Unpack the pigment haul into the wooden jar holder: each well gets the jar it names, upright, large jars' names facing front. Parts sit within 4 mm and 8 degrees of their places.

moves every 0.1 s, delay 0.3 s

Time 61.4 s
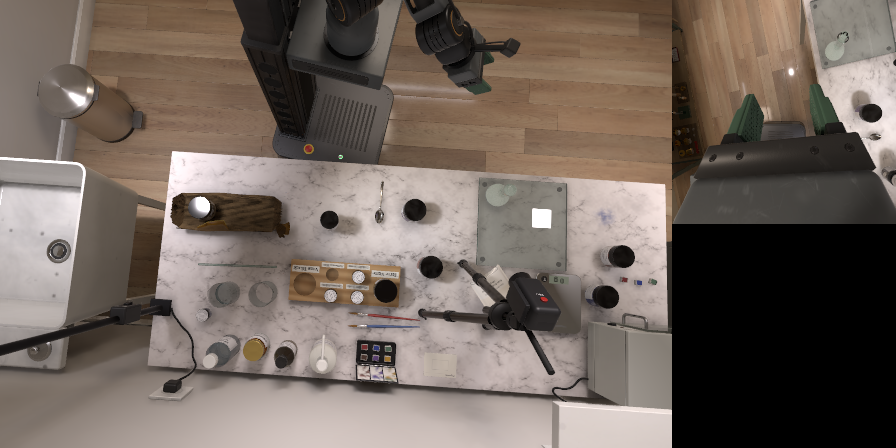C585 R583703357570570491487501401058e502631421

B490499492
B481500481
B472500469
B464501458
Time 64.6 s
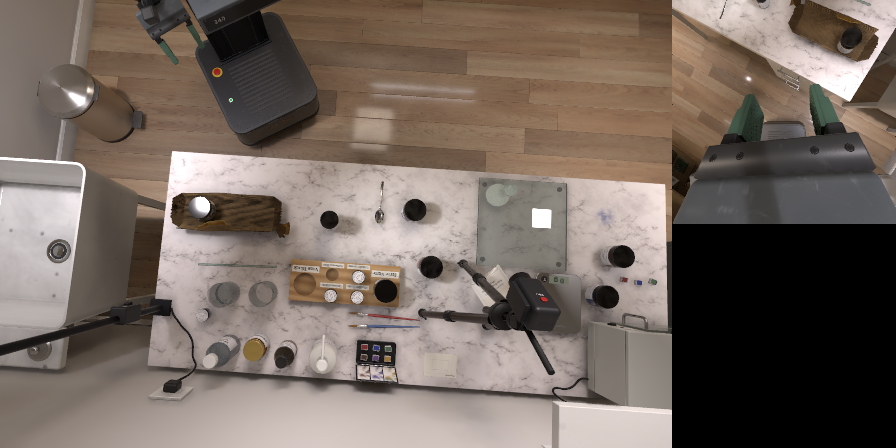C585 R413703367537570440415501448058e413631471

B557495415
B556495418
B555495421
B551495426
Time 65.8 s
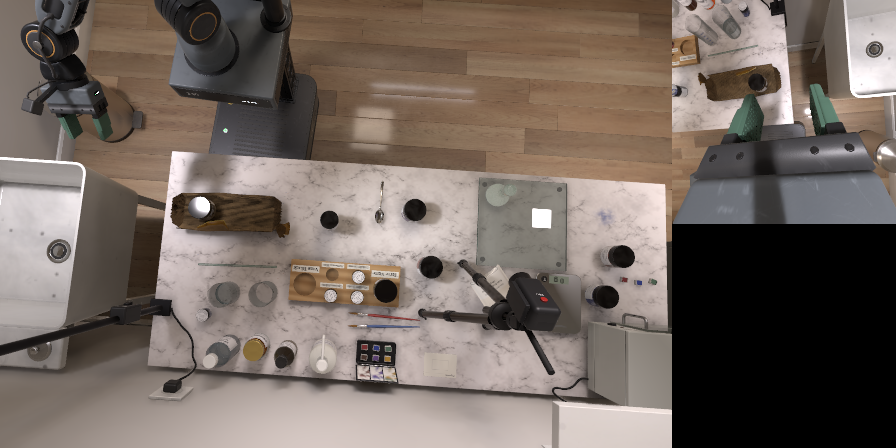C585 R360703321497571429400501505058e418631407

hold
hold
B500500500
R500503500e500503500
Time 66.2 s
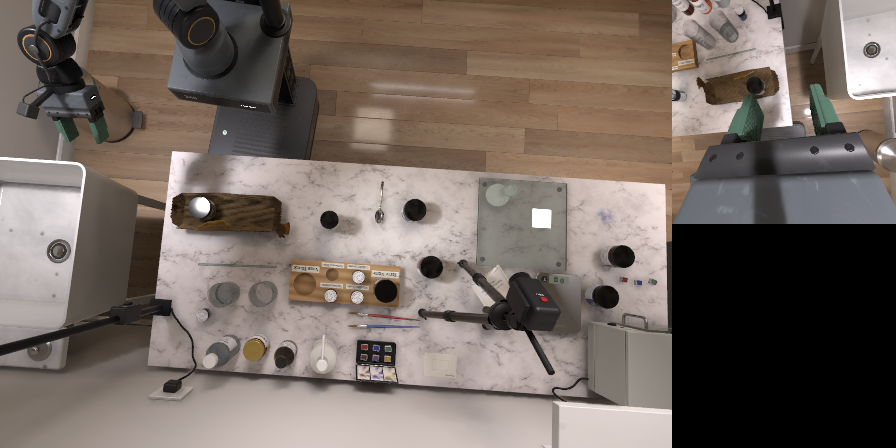C585 R359703319496571429400501506058e418631405

R500510500e500510500
R500517500e500517500
R500522500e499520499
R500525500e498520498
R500523500e499520499
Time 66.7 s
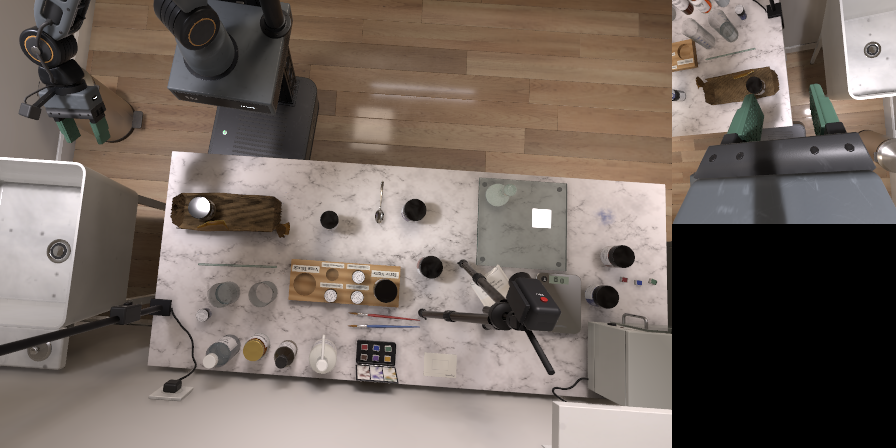C585 R359705319496571429400501506058e418632405

R500522500e499520500
R500520500e500520500
R500520500e500520500
R499518500e501520500
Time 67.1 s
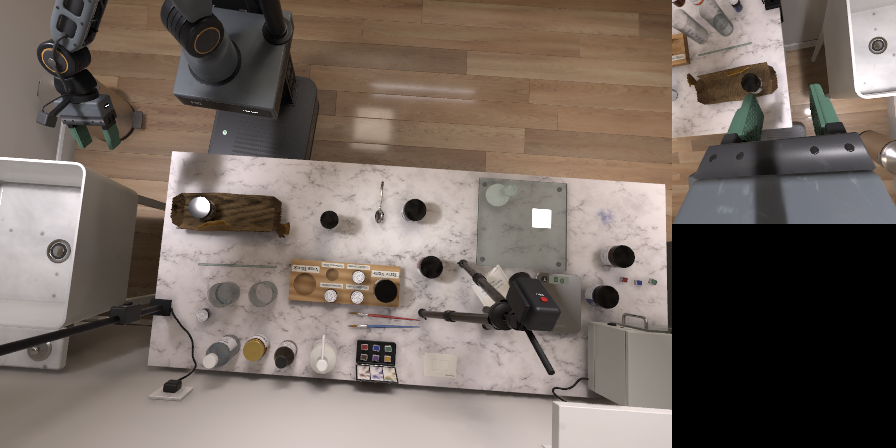C585 R359715319496571429400501506058e417641405

R500519500e500520500
R500519500e500520500
R500519500e500520500
R500517500e501520501
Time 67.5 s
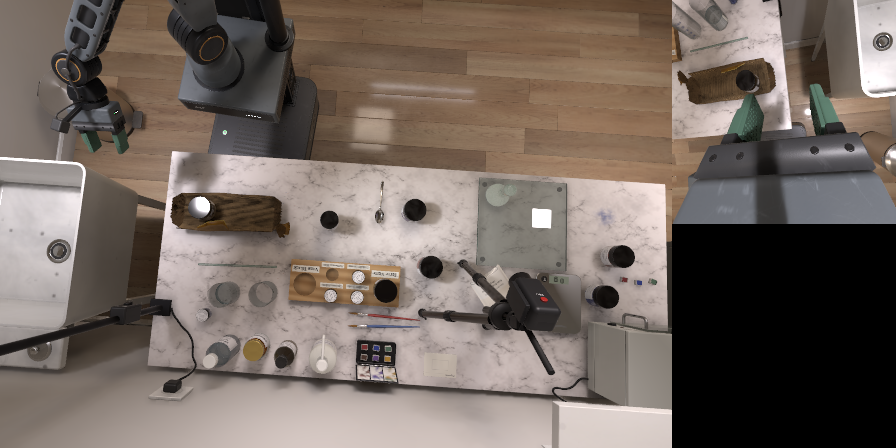C585 R359724319496571429400501506058e417650405

R500512500e503519502
hold
hold
hold
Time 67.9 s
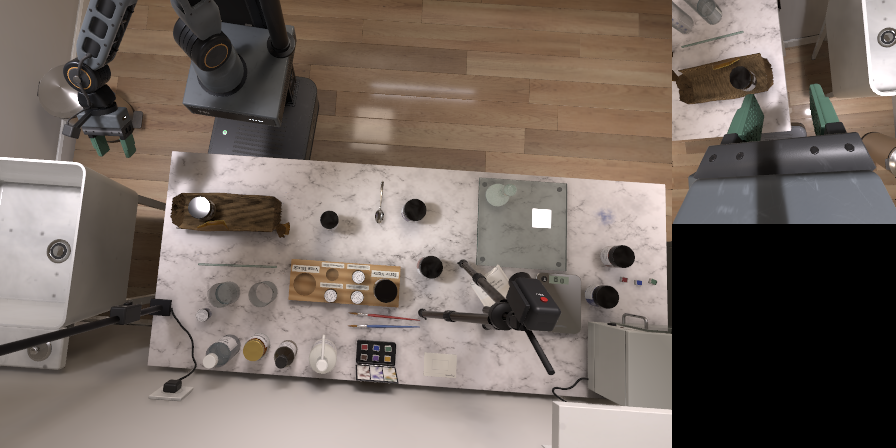C585 R359732319496571429400501506058e418658405

hold
hold
R509505493500496500530
R519509486500491500500
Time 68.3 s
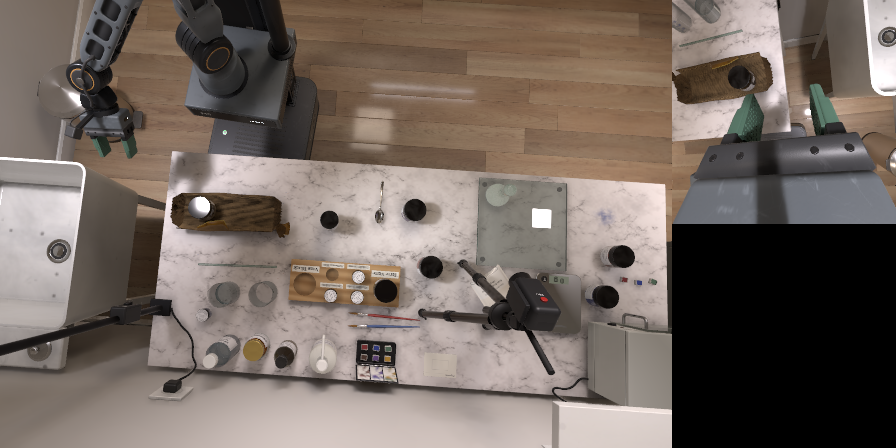C585 R359733319496570429400501506058e418661406

R528513479499486501500
R535517475499483501500
R538522473499482500500
R538526473499482499500
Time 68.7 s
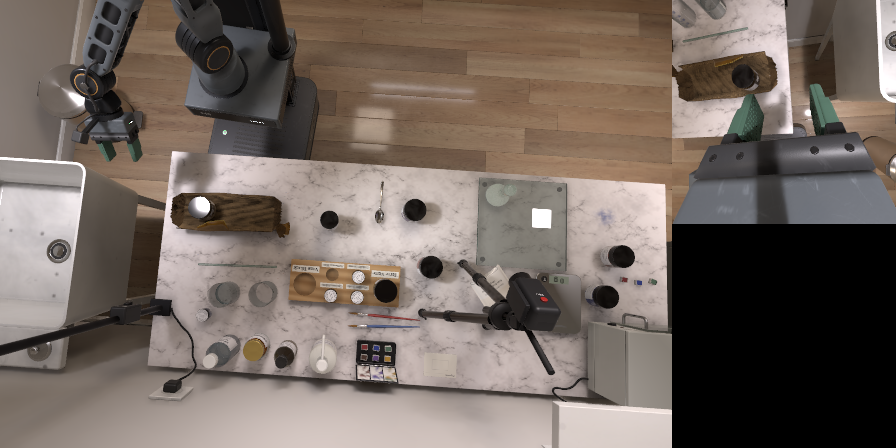C585 R363735316501571429400500499058e416661405

R536532474500483499500
R532538475501484500500
R526539478501486500500
R522538481500489500500
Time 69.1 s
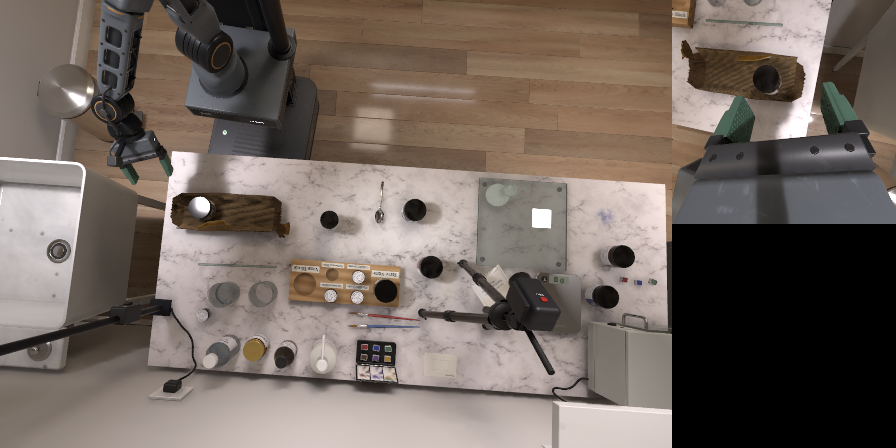C585 R379745305519570431403500474087e409660397

R515534486500493501500
R508527490
R503515495
hold
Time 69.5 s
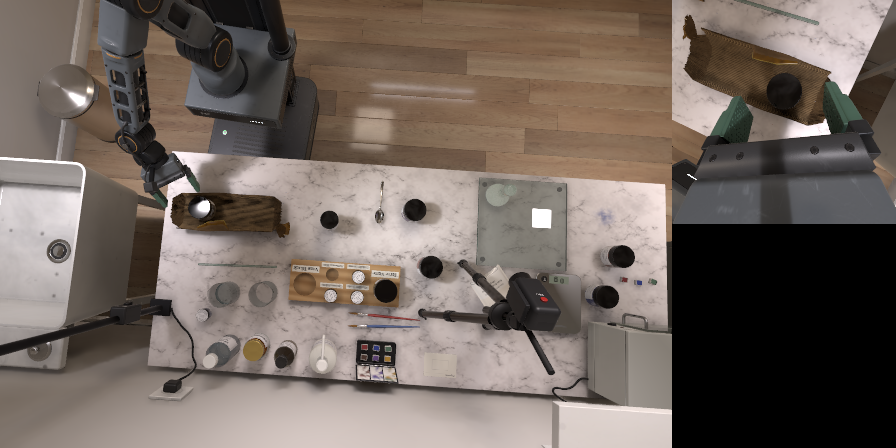C585 R391761296532571437411500455088e400663379

hold
hold
R502511497500499500500
R505522494
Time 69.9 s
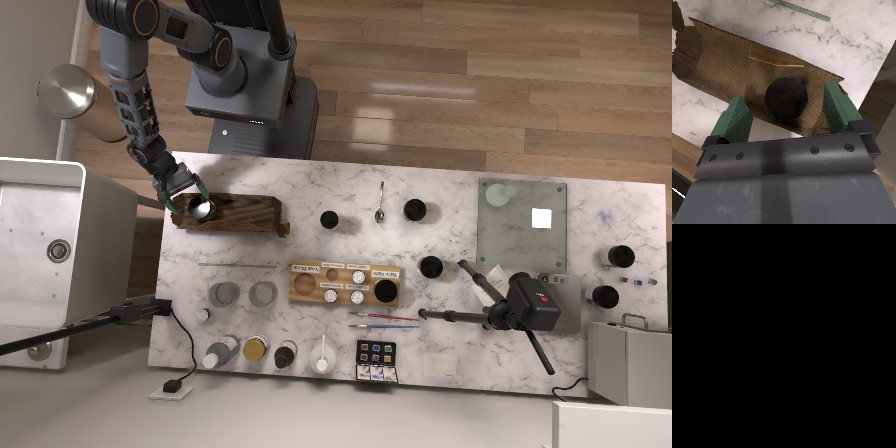C585 R393769293533571438412499452088e398666371

R506529491501498500500
R505528491
R504523492
R503517494
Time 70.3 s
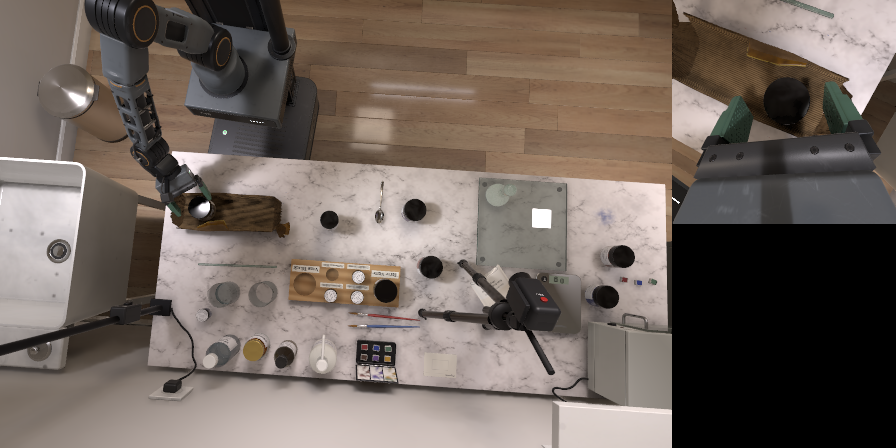C585 R395773292534571438413499452088e396668367

R502509497
hold
hold
hold
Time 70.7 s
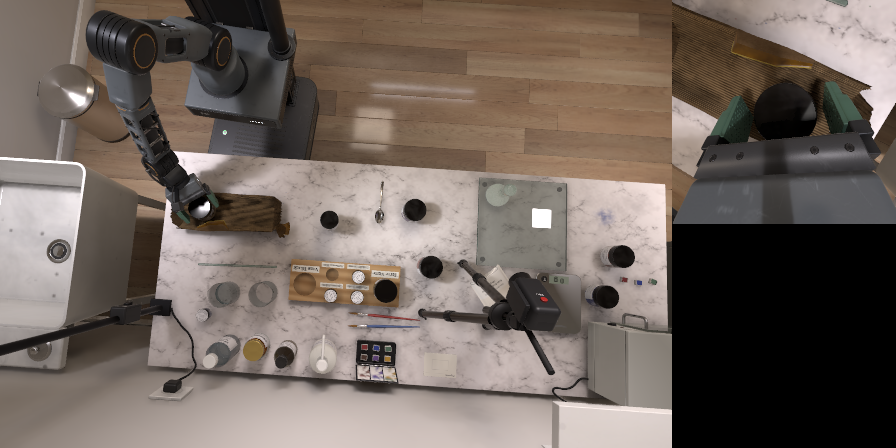C585 R396783288534572439413500450088e394673357

R500500500500500500470
hold
hold
hold
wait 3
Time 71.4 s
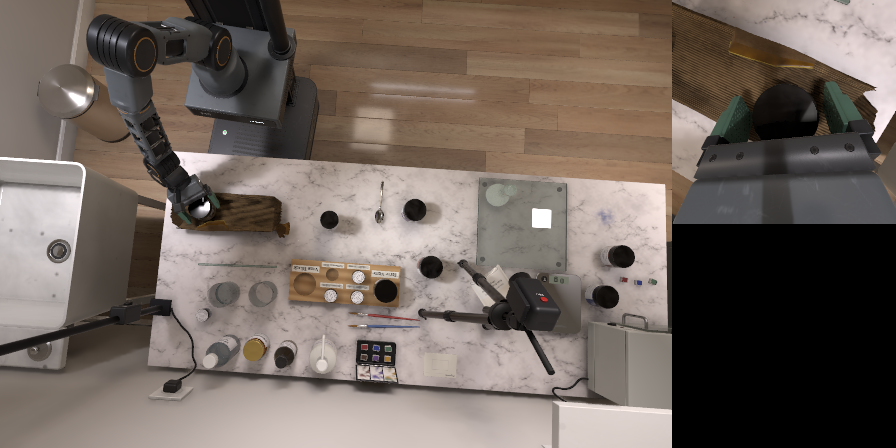C585 R397784288534572439413500450087e394674357

hold
hold
hold
R500487500
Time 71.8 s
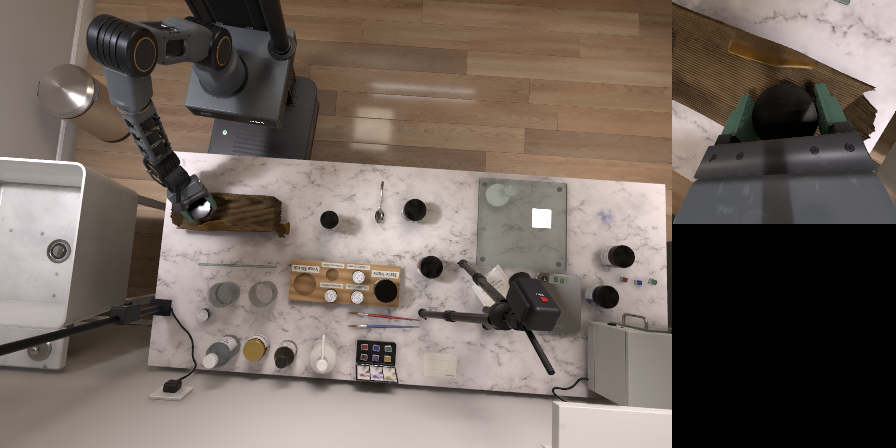C585 R397784288534572439413500450067e394674357

R501474501
R508462505500499499500
R515458506500498499500
R525459499499496500500
R533464488499495500500
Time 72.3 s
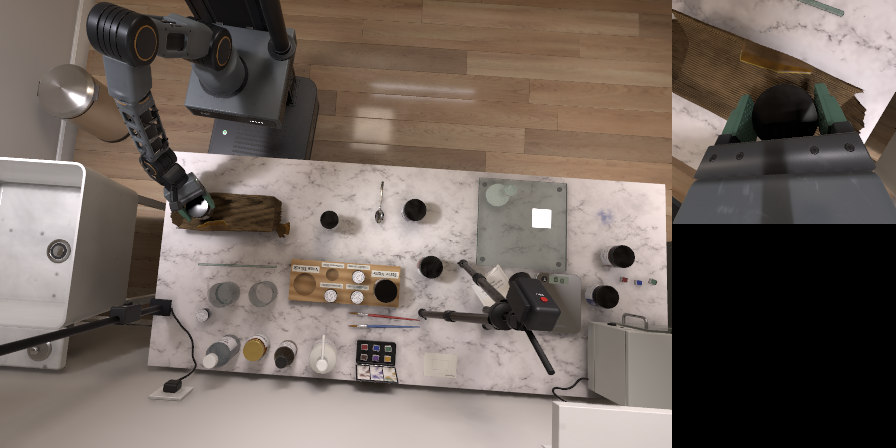C585 R397777289535572440413500450067e395671361

R536470477500495499500
R536475470500496499500
R535481467500497500500
R536484465500497500500
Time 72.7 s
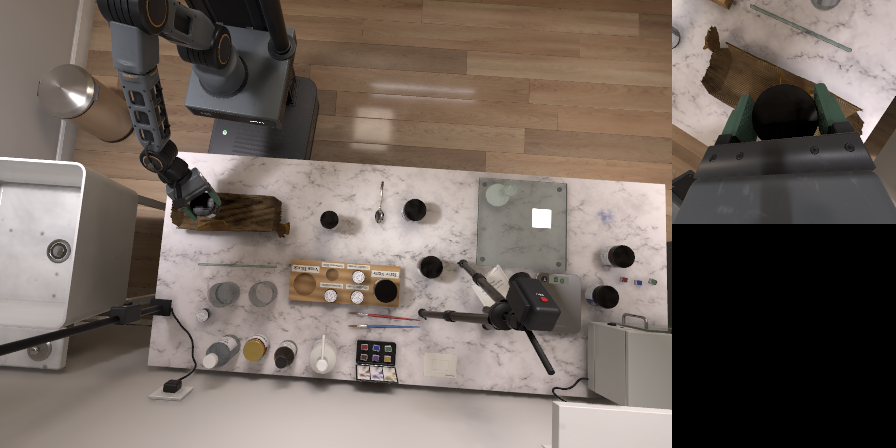C585 R409760286538571441416500445067e403664373

R537486465
R538487465499499500500
R539490466
R540493466
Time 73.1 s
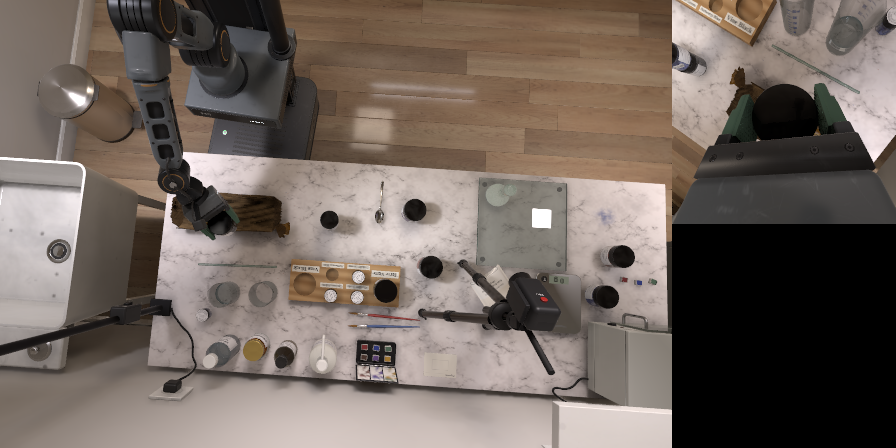C585 R425753272541572444419501442067e407666369

R540496466
R541500467
R540506467499501499500
R539511467499502499500
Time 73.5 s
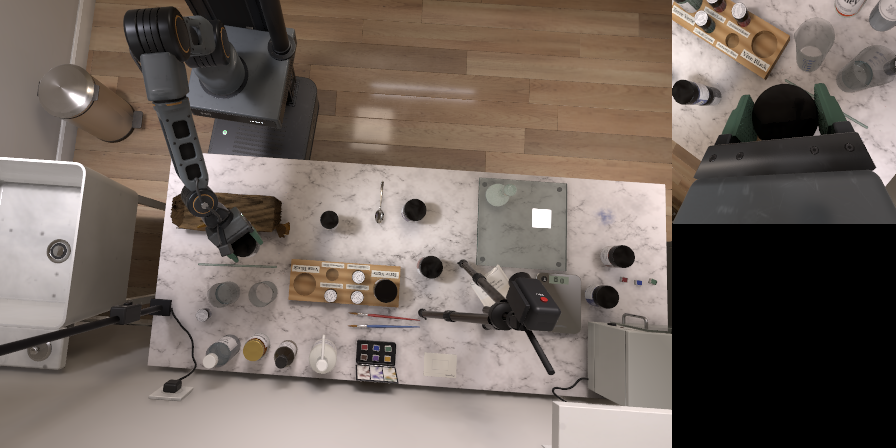C585 R442749257541571443419500441067e413670360

R537518468500503500500
R535524470500503500500
R531530472500504500500
R527534476499504500500
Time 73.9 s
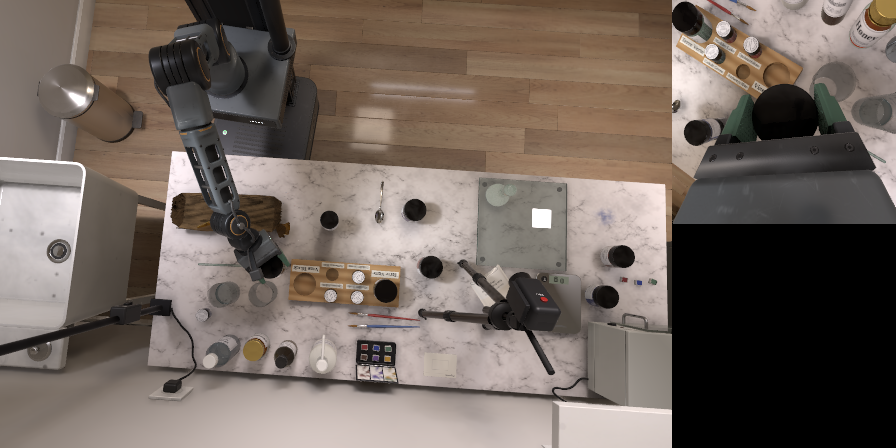C585 R459753243541571443418500443067e420679348

R522535481499503500500
R516533487
R508527493500501499500
R503521497
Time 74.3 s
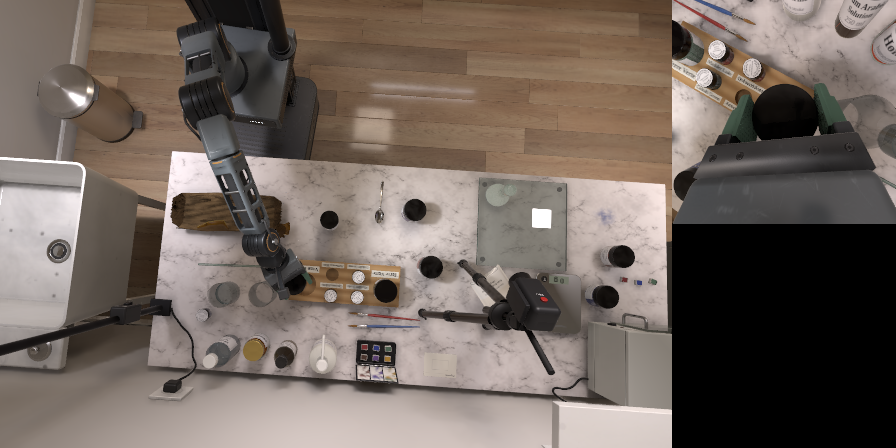C585 R473766232537571440415500447067e429694336

R500512499
hold
hold
hold
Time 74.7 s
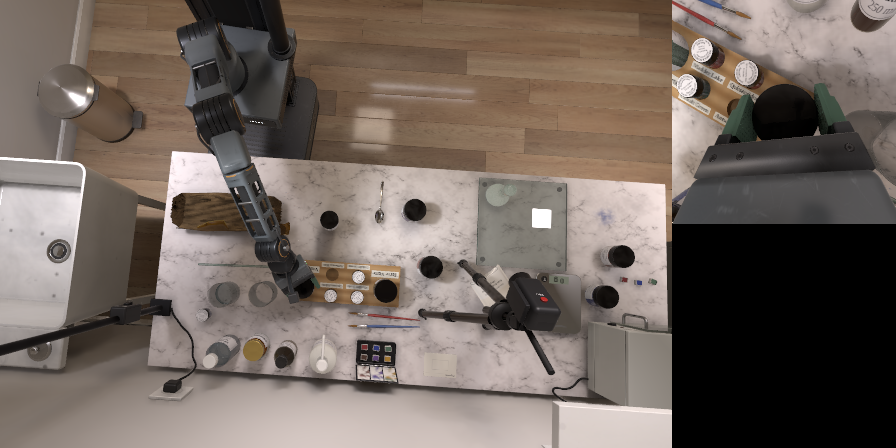C585 R476777229537571440415501448067e432704331

hold
R500499501
R501501501
R501504502500499501500
R501505502
R501505502
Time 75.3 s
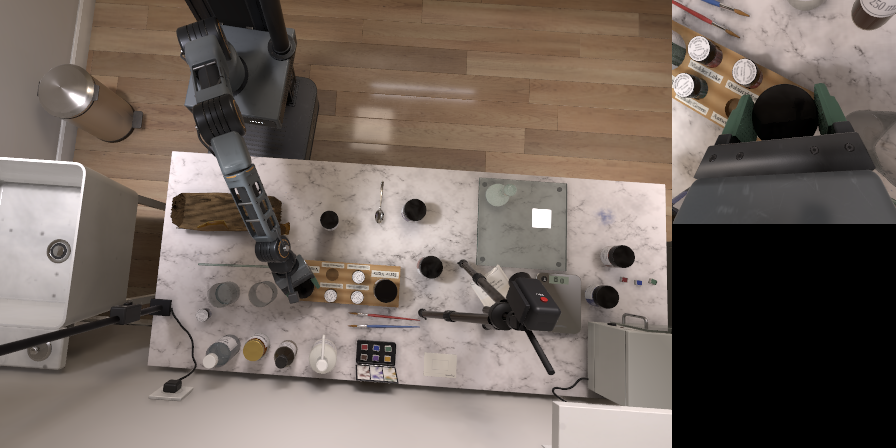C585 R476778229537571440415500448067e432704331

R500505501
R500506501
R499505500
R500505500
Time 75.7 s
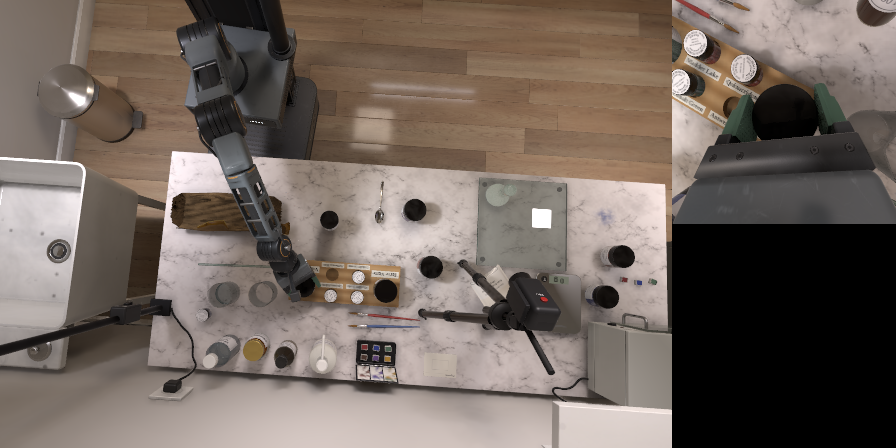C585 R477780230537571440415500447067e433705331

R500505500
R500505500
hold
hold
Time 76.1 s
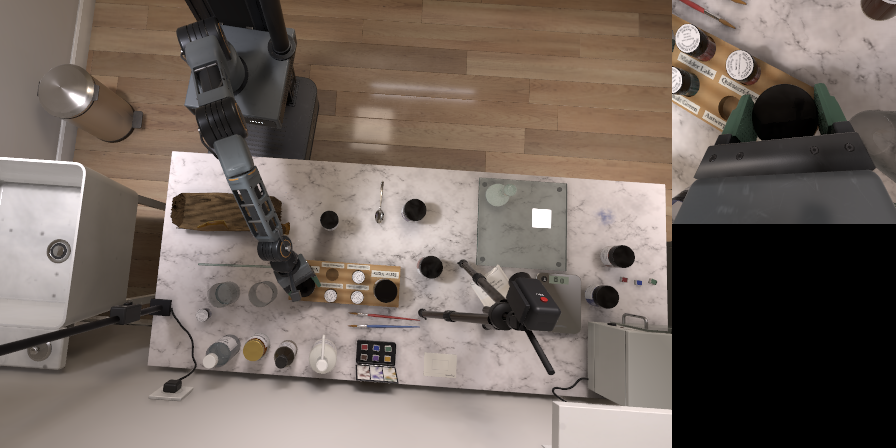C585 R477783230537571440415500447067e433707330

R500502500500499500520
hold
hold
hold
hold
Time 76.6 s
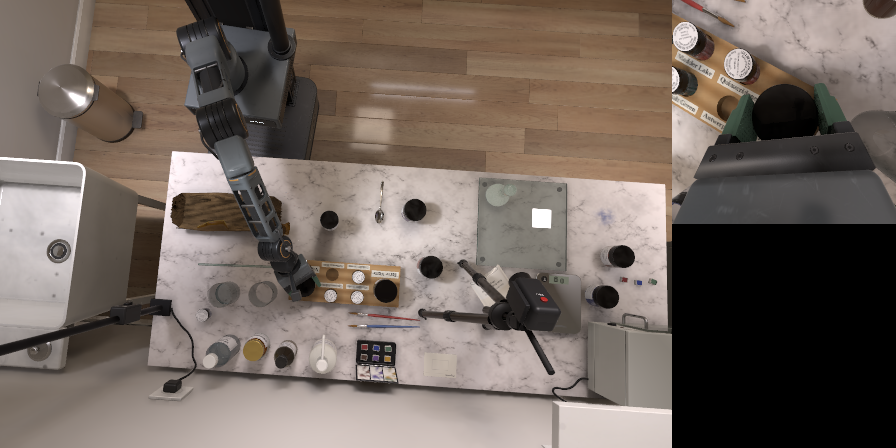C585 R477783230537571441415500447067e433707330

hold
hold
hold
R498487504
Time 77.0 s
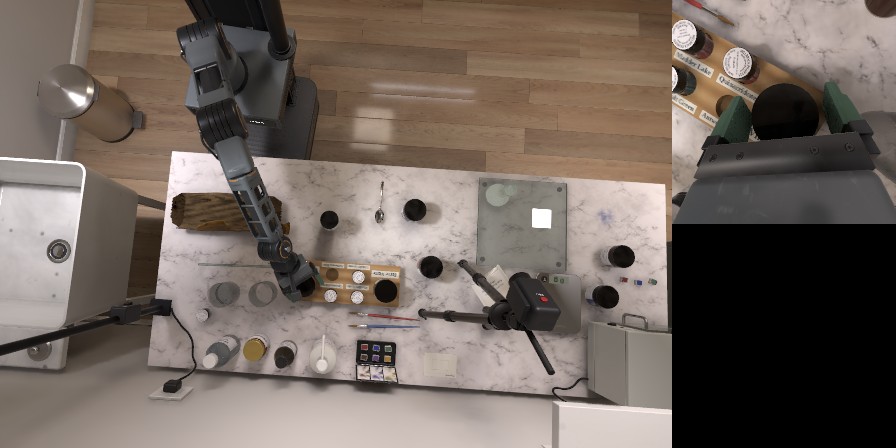C585 R477784230537571441416500447087e433708330

R498473506500499500500
R505461501499495500500
R513456493498492501500
R519452488498489501500
R519451487498488502500
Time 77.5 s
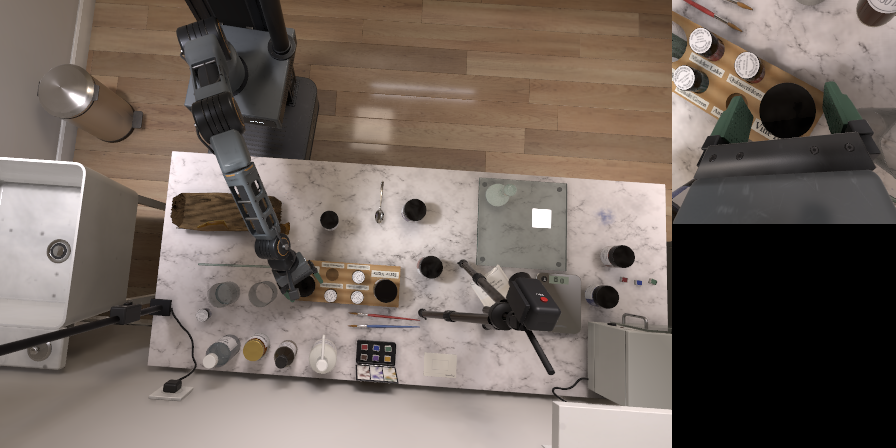C585 R477776231538571441416500445087e432703331

R510451486498488503500
R499451487498489503500
R479460488499493502500
R463471488500497502500
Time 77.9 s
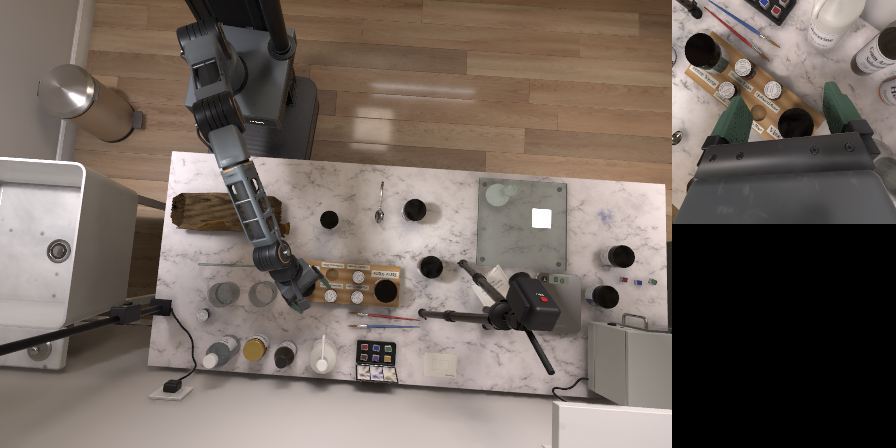C585 R484755226546570446427496432087e433703332

R452482489502500500500
R448491490503502498500
R446497491502503497500
R446499492502504496500
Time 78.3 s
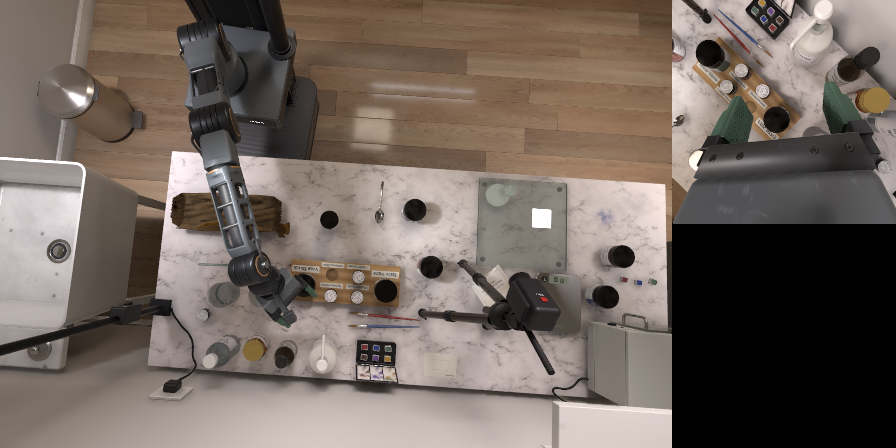C585 R473739221548572450433493426087e429708328

R446500494502505496500
R445500495501505497500
R445499496500504497500
R446499496499504498500
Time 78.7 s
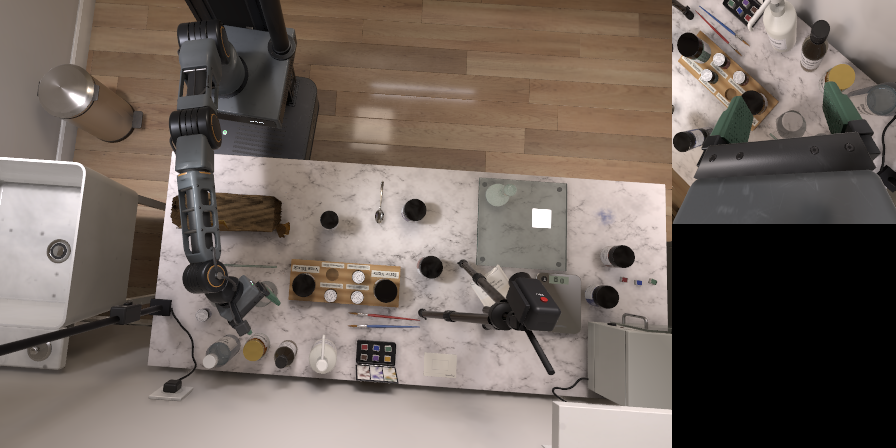C585 R450738217549571450429499429087e418708326

R447505496498504499500
R449512497497504499500
R453524498497504499500
R458533499498505499500
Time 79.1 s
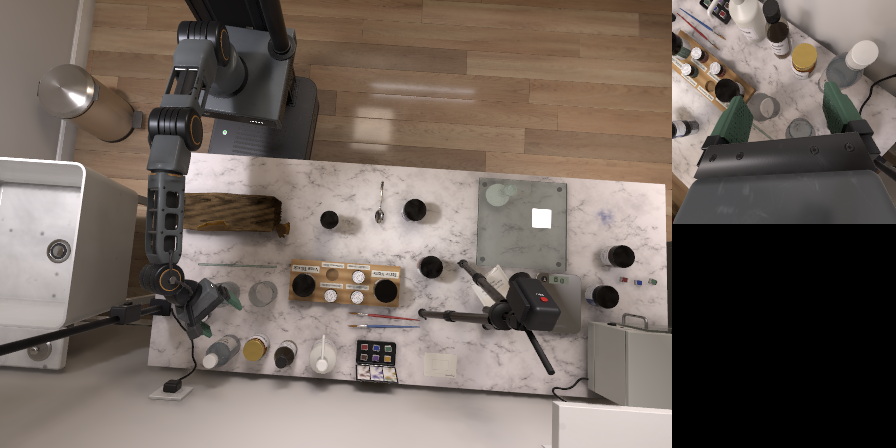C585 R426738215549569446425502434087e407706326

R463539502498506499500
R465541504499507500500
R471541505500506500500
R478541504500505500500
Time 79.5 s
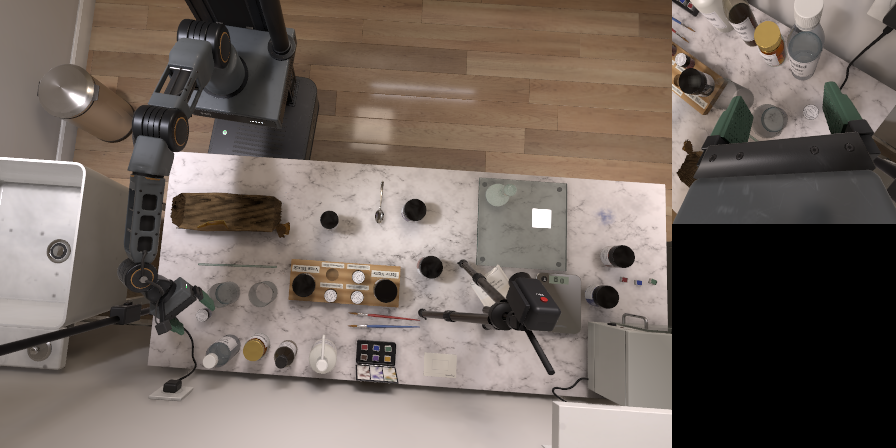C585 R407749214546566440420501439087e398707327

R488536500500504501500
R497527496
R501515496500501500500
hold
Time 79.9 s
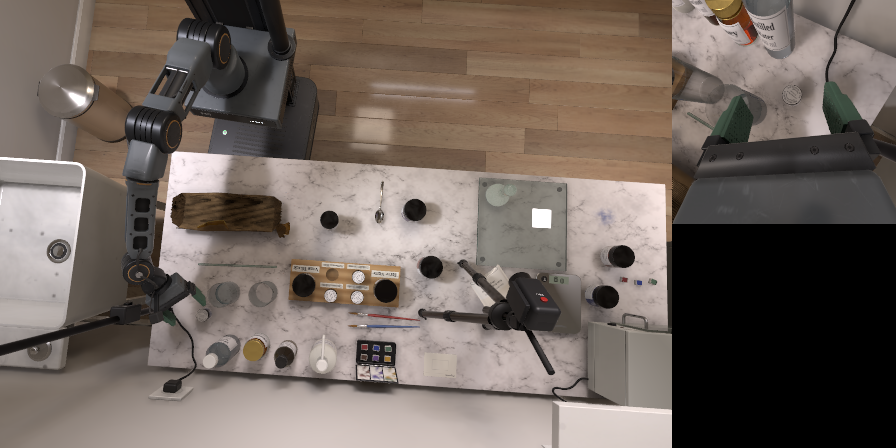C585 R395767216541565436416500446087e393709327

hold
hold
R500500500500500500472
hold
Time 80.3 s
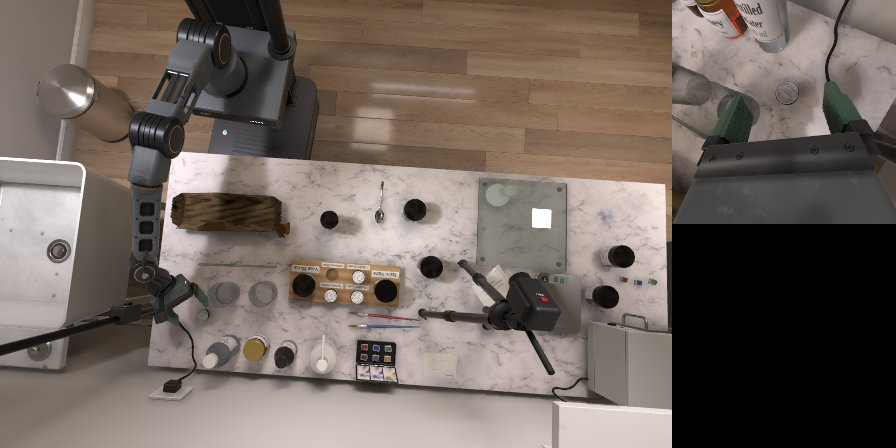C585 R395773215540566436415500448087e393713325

hold
hold
hold
hold
hold
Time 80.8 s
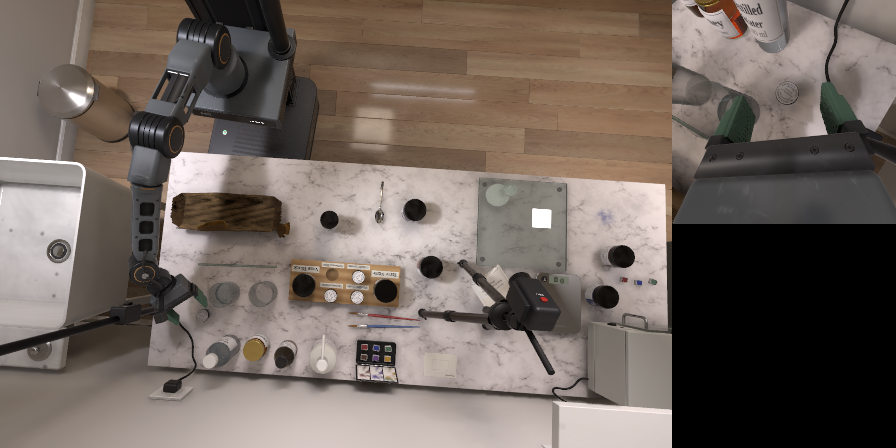C585 R395773215540566436415500448077e393713325

hold
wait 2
R504510494500502500500
R507520489500503500500
R508526487500503500500
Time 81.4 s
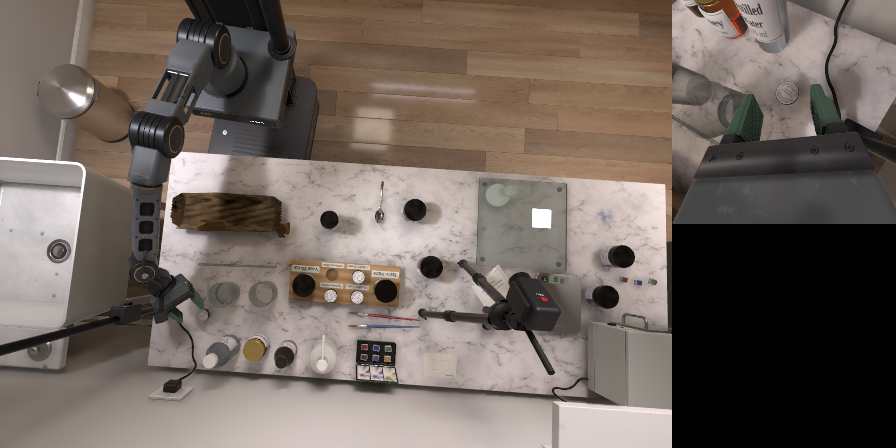C585 R395773215540566436415500448059e393713325

R506526488500503500500
R505523490
R504517493
R502508497
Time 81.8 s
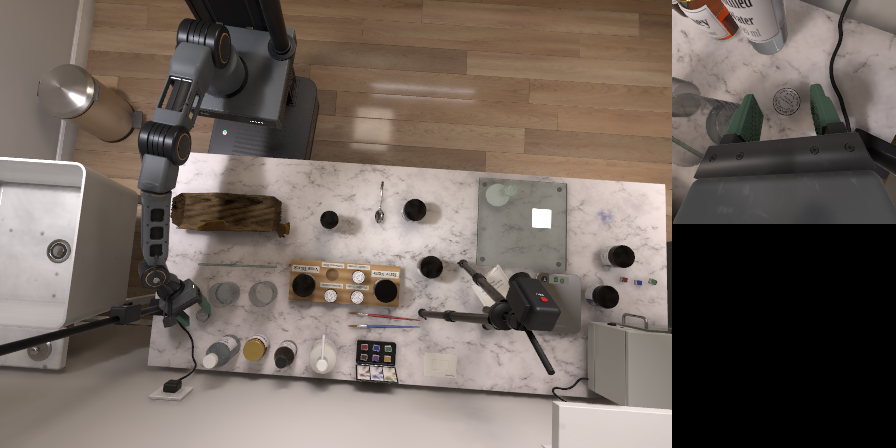C585 R398781210537566434413500451059e394721323

hold
hold
R499500500500501500467
hold
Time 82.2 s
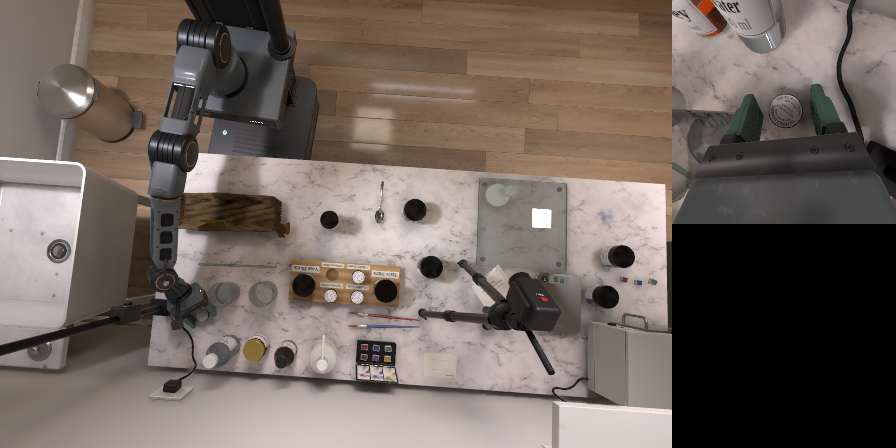C585 R399787208537566434412500452059e395730321

hold
hold
hold
hold
hold
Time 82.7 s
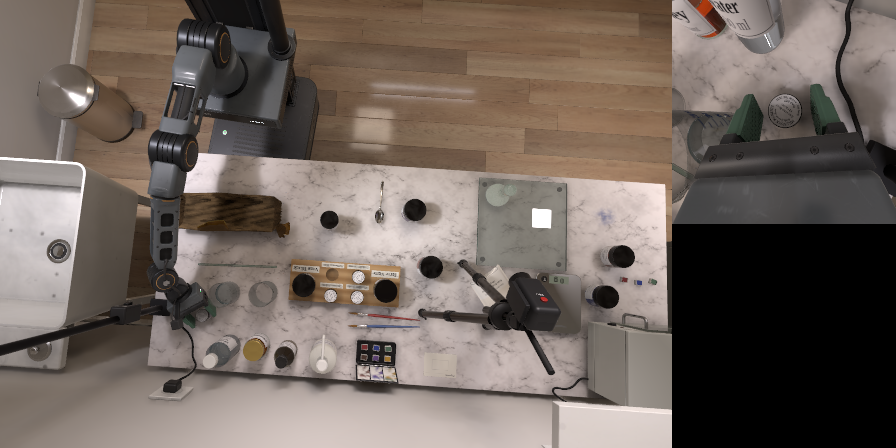C585 R399787208536566434412500452056e395730321

hold
hold
hold
R497493505
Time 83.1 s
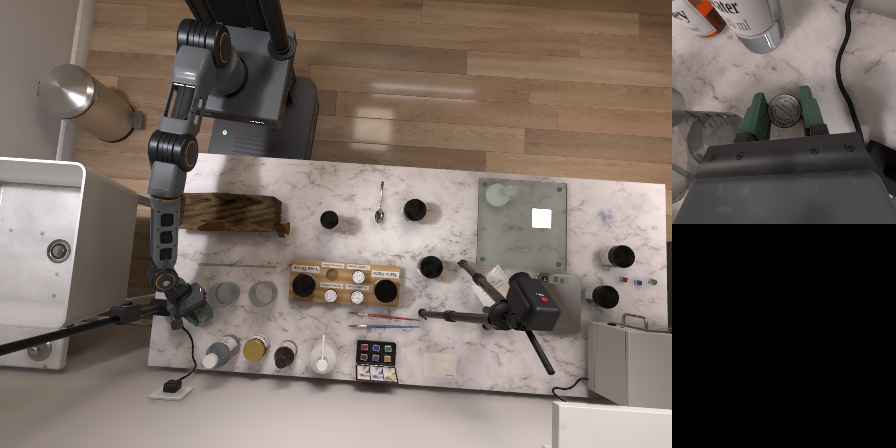C585 R399787208536566434412500452037e395730321

R493484511
R488473518500503500500
R486468523500508500500
R487466524500512500500
R489468524500516500500
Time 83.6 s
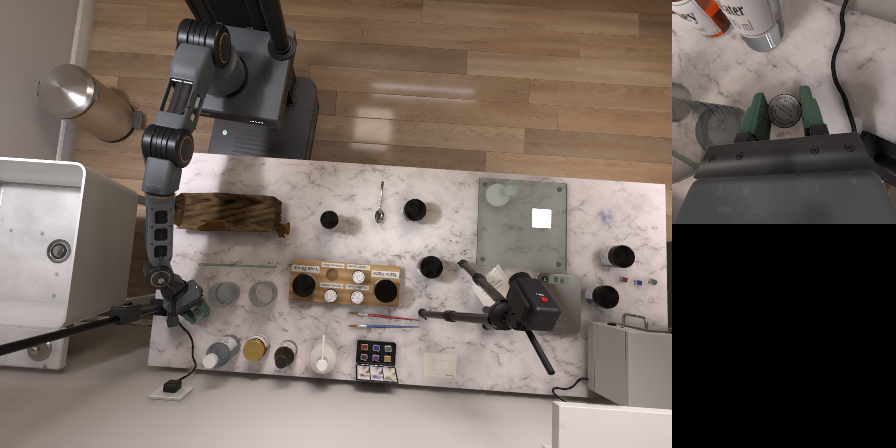C585 R397783211536566433412500453037e394724322

R493471527500518500500
R498473531500518500500
R509476535501515500500
R521480538501511500500
